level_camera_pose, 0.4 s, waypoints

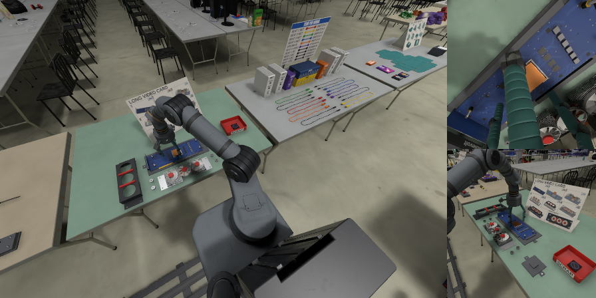R -317 766 541, 0 100 0, 89 0 46, 110. Base. Camera 799, 0 81 59, 100 0 0
R421691385500600500589500546110 B500500500

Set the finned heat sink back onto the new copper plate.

R423684374500600500589500546121
